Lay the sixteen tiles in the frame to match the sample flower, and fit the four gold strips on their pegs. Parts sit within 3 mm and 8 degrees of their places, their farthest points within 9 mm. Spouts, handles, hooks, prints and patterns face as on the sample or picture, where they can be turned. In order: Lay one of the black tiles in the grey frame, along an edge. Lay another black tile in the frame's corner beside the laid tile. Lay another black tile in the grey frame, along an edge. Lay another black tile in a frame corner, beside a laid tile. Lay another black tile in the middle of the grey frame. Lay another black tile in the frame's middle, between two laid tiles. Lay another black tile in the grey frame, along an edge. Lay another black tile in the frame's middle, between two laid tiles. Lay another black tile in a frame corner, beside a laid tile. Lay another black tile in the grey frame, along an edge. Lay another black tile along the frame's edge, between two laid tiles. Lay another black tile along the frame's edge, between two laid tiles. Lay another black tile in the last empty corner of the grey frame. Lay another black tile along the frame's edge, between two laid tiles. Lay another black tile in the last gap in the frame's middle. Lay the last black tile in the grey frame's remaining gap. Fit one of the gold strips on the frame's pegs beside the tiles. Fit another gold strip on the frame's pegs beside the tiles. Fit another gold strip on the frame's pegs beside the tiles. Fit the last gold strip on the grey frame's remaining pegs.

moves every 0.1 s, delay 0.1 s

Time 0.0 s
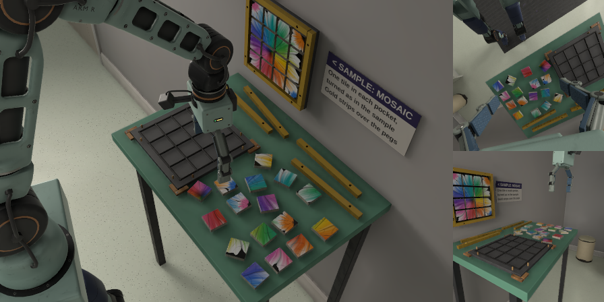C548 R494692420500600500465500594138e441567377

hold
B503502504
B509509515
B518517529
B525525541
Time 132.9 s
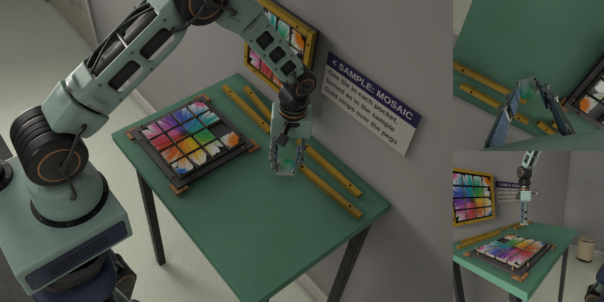C548 R537737455501600499400500494046e487599429

R472499526501458500500
R472499526500458500500e492496507
R472500526500458500500
R472500526500458501500
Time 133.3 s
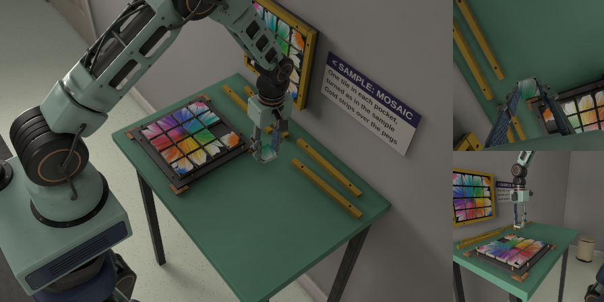C548 R525737467501600500424500435046e485597431

R473499526500458501500
R473500525500459500500
R472500525501459500500
R472500526501458500500
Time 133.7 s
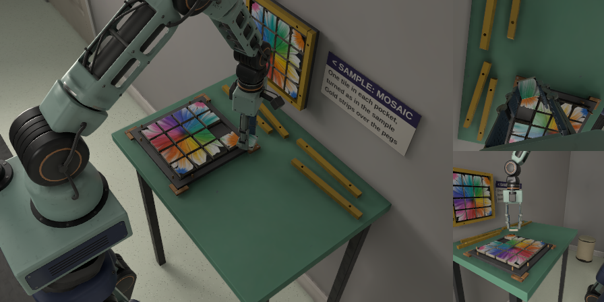C548 R512737480501600500485500401046e483598434

R473500526500458501500
R473500526500459501500
R477502522501465500500
R482503517501472500500
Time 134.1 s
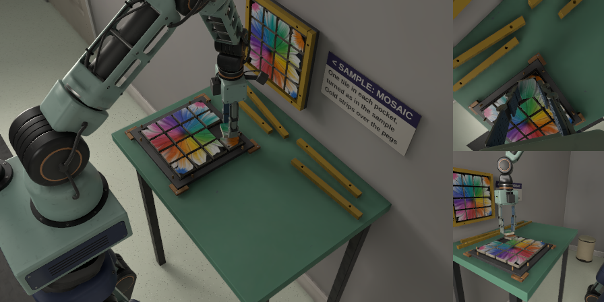C548 R501737490500600500543499410046e483600437

R488505511500482500500
R494506505500491500500
R497504502
hold
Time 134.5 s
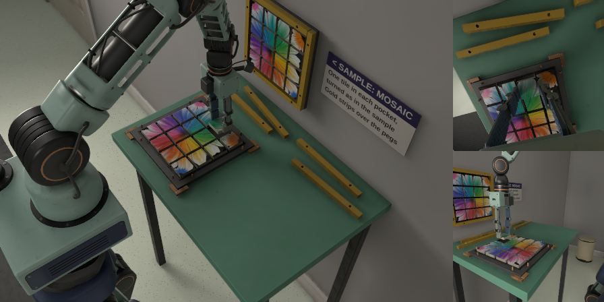C548 R497740494501600500559500419046e483602439

R500500500500500500500
hold
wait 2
R500502500
R500505500
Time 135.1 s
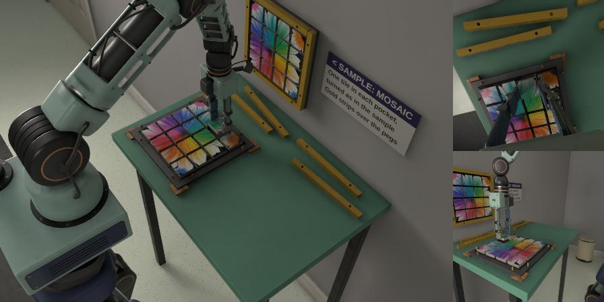C548 R497740494501600500559500419046e483603439

R500507500e500504504
R500507500e499503504
R500505500501500500500e500502502
Re500501501
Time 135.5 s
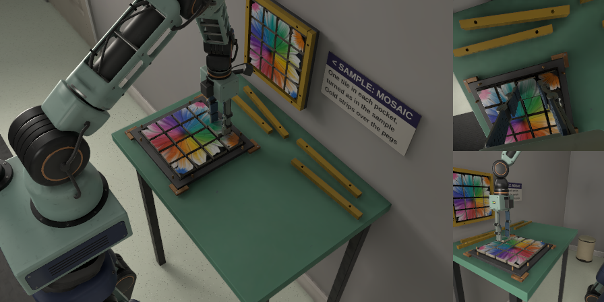C548 R497743494500600500559500419046e484604440

R500501500
R500500500
hold
hold
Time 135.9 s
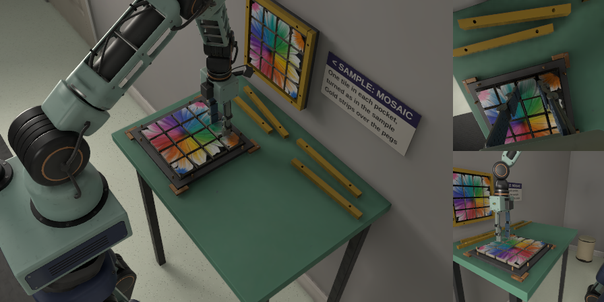C548 R497743494500600500559500419046e483604441

R500500500500499500510
R500500501500499500508
hold
R500500500
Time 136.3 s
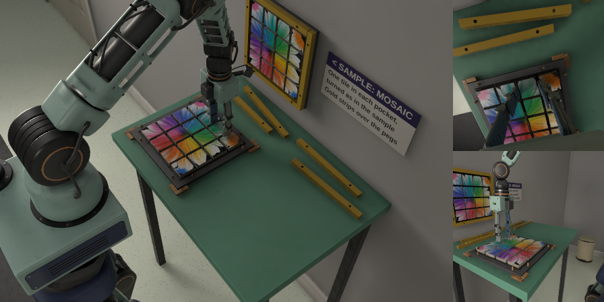C548 R497743494500600501560500420054e484605441

R500498499
R500494499
R503490498500502500500
R508488495500505500500
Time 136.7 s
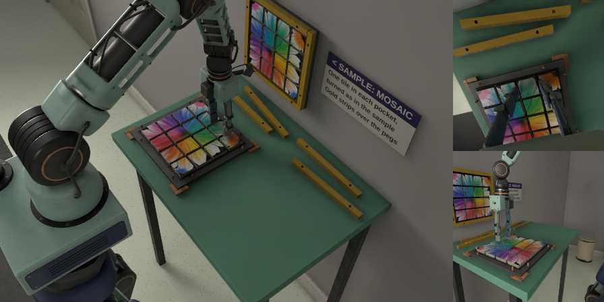C548 R498741494500600501560500420054e483603439

R516488488500510500500
R525490482500516500500
R535493475499522501500
R544496470500527501500
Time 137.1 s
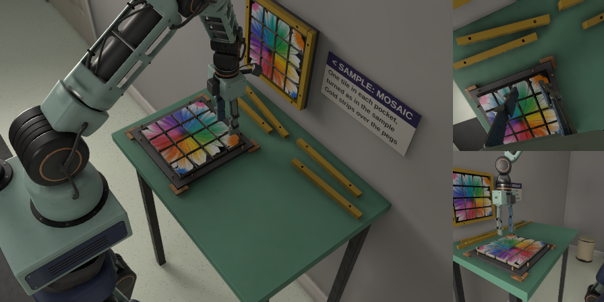C548 R508736486500600500539500408054e486600433

R547498467500529500500
R548499466500529500500
R547500467500529500500
R548501465499530500500
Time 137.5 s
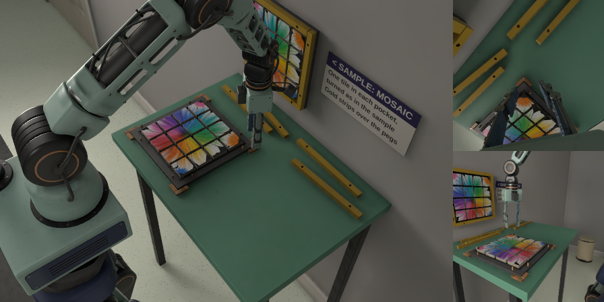C548 R529736471500600501495501400054e492601424

R547501466499529500500
R548500466499529499500
R548500466500530499500
R547502467500529499500
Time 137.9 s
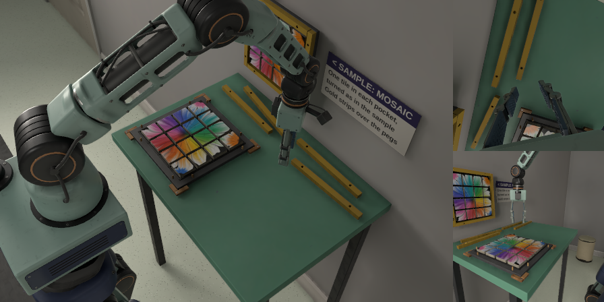C548 R547736458500600500457500410054e498606418

R543504469500526499500
R536506475500522500500e510517496
R525509482500516500500e508516500
R515512490499509499500e507514500
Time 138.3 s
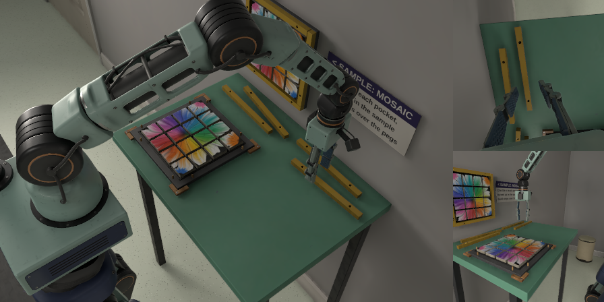C548 R564738445500600500427500431054e503614415

R507511495499504499500e504510500
R502506499500502499500
hold
R500500500
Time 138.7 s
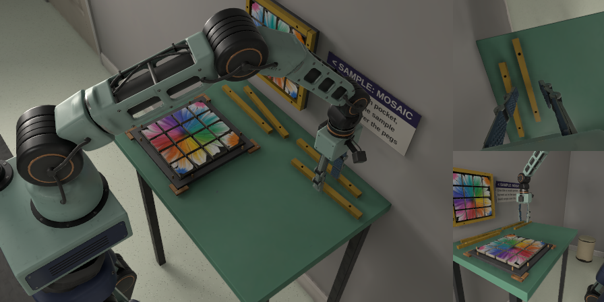C548 R567741443500600500423500436054e504616415

hold
hold
hold
R500507500500499500470
R501513500
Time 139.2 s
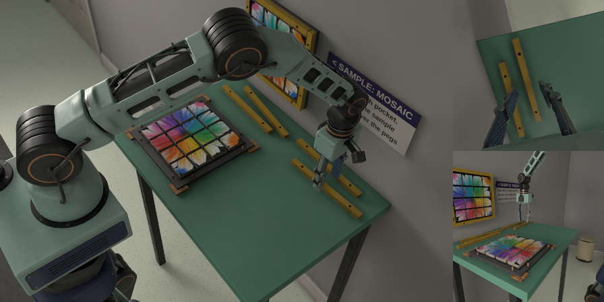C548 R567742443501600500423500436053e505617415

R501513500
R500508500
hold
hold
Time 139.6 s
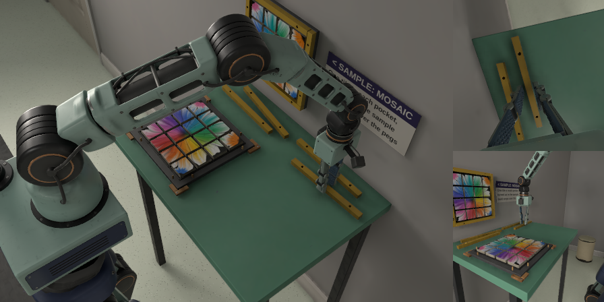C548 R567747443501600500423500436024e506620415

R500500500
hold
R500501500500500500476
hold
hold
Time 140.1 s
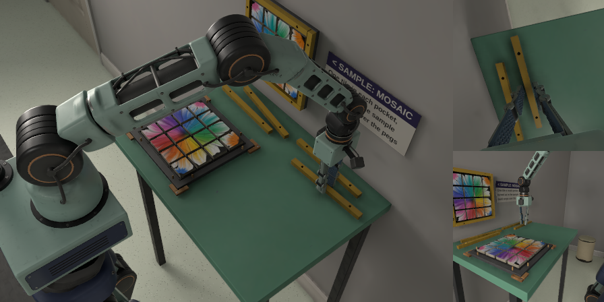C548 R567747443501600500423500436019e506620415

hold
hold
hold
R500498500
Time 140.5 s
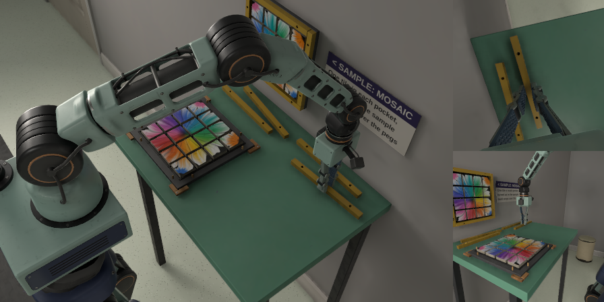C548 R567747443501600500423500436015e506620415

R500494500
R499489500500501500500
R494485501500504500500
R487482504500509500500
